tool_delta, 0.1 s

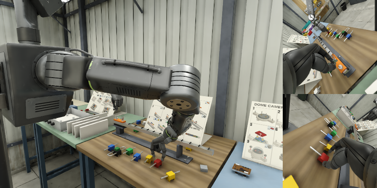R 74 409 686, 0 100 0, -75 0 66, 20, tips 13 17 105, 13 62 105, 6 36 62, -8 34 55, -18 33 50. L -170 283 1061, 0 100 0, -62 0 78, 4, tips 13 -26 104, 14 -48 106, 6 -36 58, -8 -34 51, -18 -34 46. Base. Camera 454, 0 17 99, 100 1 0

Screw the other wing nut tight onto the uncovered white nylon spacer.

R500500500500500500501t500500500i500500500m500500500r500500499l500500500 L498501505500500499496t501493498i501506498m500500500r500500500l500500500 B500500500
